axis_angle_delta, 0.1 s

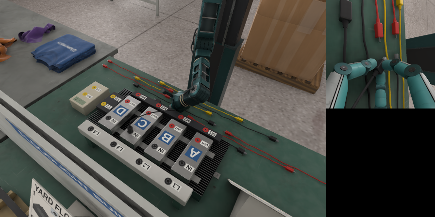R 234 -14 21, -57 -40 -72, -79 51 34, 13, tips 0 -17 152, 10 6 152, -14 8 153. Base. Camera 890 317 769, -56 -37 -74, -57 82 3

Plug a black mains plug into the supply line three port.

position: -0.1 0.0 0.0; rotation: 0.06 0.99 -0.09 0.3; gripper: 0.0; thumb: 0.0 1.0 -0.4; index: -1.1 -0.6 -0.7; middle: 1.2 -0.7 -0.6
base: 0.0 0.0 0.0
